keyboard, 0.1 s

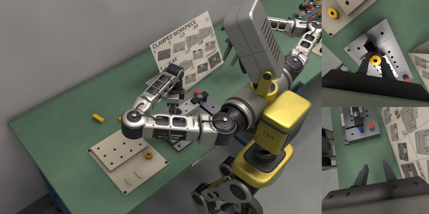R 337 1034 1265, -38 86 -33, -65 0 76, 41. L 56 1060 965, 0 100 0, 8 0 100, 31. Base. Camera 1185, 0 74 68, 100 -1 0

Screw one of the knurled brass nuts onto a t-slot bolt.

L> d1 f2 x31
